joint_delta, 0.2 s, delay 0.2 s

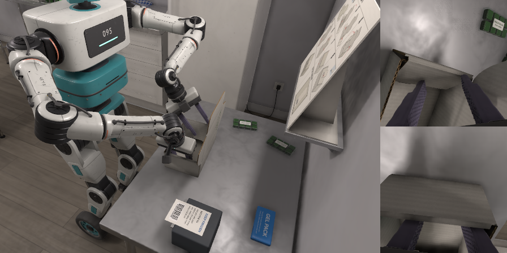R joints 82 34 -104 87 102 -54 -46, 492 -82 18, -1 39 -92, -100 -4 0, 55. L joints 87 14 -106 102 52 -87 40, 508 58 75, 52 19 -83, 66 52 53, 61. Torso joints 389. Base. Camera 770 -697 741, -29 71 -64, 91 42 5

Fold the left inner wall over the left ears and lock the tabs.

R489489487483487499495501 L450563595457591512661499 B500500499
